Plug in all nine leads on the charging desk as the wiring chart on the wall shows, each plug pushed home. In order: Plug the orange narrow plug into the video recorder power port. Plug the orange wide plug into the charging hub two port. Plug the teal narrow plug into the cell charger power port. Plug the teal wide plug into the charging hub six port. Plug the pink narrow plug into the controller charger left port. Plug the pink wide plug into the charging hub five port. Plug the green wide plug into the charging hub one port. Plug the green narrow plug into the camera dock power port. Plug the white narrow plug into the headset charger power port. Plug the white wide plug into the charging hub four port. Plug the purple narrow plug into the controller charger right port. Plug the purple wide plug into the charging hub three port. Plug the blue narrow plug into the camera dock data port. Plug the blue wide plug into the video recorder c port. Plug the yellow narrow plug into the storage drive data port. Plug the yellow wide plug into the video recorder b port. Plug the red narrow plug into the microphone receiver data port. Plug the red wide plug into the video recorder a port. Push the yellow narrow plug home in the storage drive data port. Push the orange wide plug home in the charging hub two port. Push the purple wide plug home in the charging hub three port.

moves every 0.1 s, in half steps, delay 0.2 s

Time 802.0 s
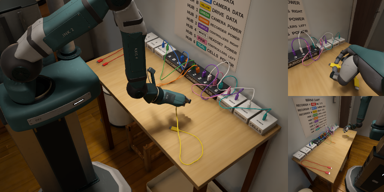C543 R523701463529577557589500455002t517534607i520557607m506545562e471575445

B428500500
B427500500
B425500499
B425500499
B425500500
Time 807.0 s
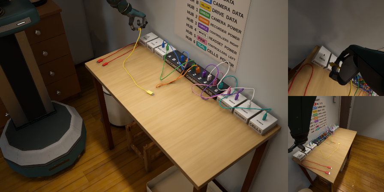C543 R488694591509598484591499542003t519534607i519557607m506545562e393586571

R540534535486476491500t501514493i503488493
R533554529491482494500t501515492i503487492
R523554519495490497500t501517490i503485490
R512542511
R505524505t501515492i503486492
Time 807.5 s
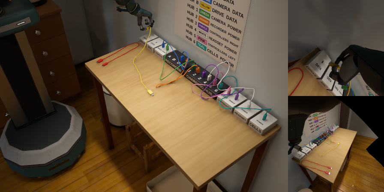C543 R498702599519595474580501561002t519534607i519557607m506545562e397603575

Rt500511494i501490494
Rt500508496i501493496
hold
hold
hold
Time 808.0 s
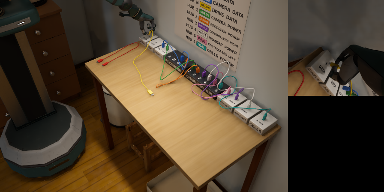C543 R500706600519595474579500561002t519534607i519557607m506545562e397607575

R500500500500500498500
R502508500495492495500
R502516500489486492500
R502518500493490494500
R500512500t499507496
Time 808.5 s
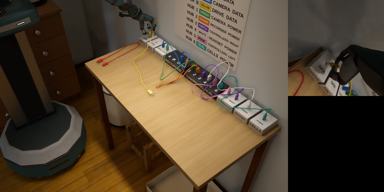C543 R500707600523593472577500564002t519534607i519557607m506545562e397608575

R498508502i500494497
R496506501
R495504503
Rt501507497
R497502504504504503500t501508496i501492496
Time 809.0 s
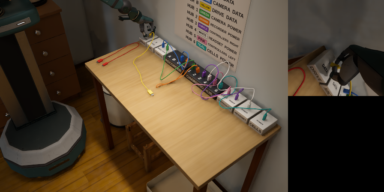C543 R500710600525592471575500566003t517534607i518557607m506545562e397609575

R497504504507508506500t502510495i502491495
R495504505507510507500t502512494i502490494
R493504505509510508500t502513493i502489493
R493506507509510506500t503515492i503487492
R493506507507510506500
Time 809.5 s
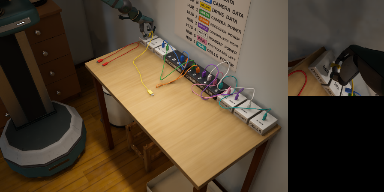C543 R499710601520595474579500562003t517534607i518557607m506545562e397609575

R492508509505506505500
R492510509t503516491
R492512509
R494512507500498500500
R495512505
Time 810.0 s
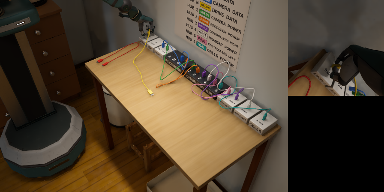C543 R498710603516596478582500557003t516534606i518558607m506545561e397609576

hold
hold
R496508501
R496504501
R498500502
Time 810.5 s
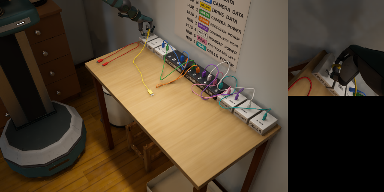C543 R497710603517596478582499558003t516534606i518558607m506546561e397608576

R498496502
R498492500
R500490498t502512494i502490495
R508490489498500500500t501508496i501494497
R514490482
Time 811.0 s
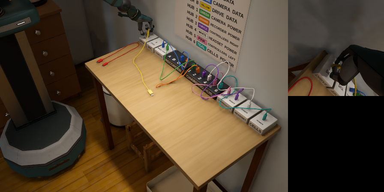C543 R497709604516596478582500558003t517534607i518558607m506545562e397607577

R511494486
hold
hold
hold
hold
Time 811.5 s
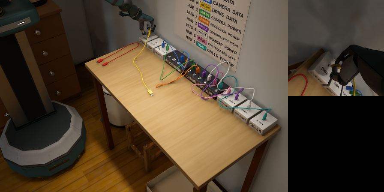C543 R499708601516596477582500557003t517534607i518558608m506545562e397608575

hold
R498500498
hold
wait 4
R500504500508510502500
R500508502516518501500
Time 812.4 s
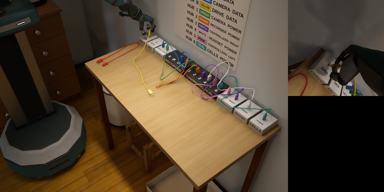C543 R499708601516596477582500557003t517534607i518558608m506545562e397607575

R500510502512514500500
R500510502
R498510502
R496510501
R495508503i501493497
